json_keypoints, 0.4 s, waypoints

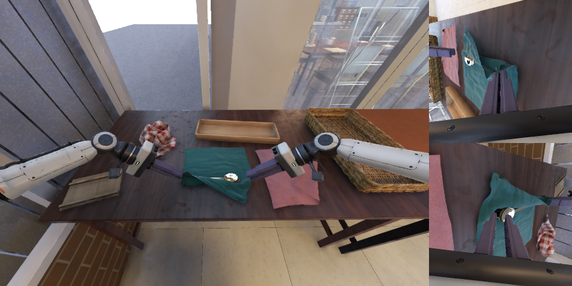R 454 -143 58, 1 75 -66, 13 65 75, 16. L 459 138 56, -1 -75 -66, -21 64 -74, 2. Base. Head 0 45. Camera 152 0 532, 71 0 -70, 0 -100 0
{"right": {"points": [453.3, -233.7, 136.8, 451.8, -155.1, 44.3, 456.4, -131.6, 71.2]}, "left": {"points": [459.9, 228.7, 134.5, 456.4, 145.3, 47.5, 461.0, 131.2, 63.6]}, "base": [0.0, 0.0, 0.000], "head": [-0.002, 0.778]}

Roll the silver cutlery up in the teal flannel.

{"right": {"points": [434.1, -230.1, 137.6, 444.8, -155.4, 40.8, 424.8, -124.4, 76.0]}, "left": {"points": [459.9, 228.7, 134.3, 456.6, 144.7, 48.1, 460.8, 131.8, 62.8]}}
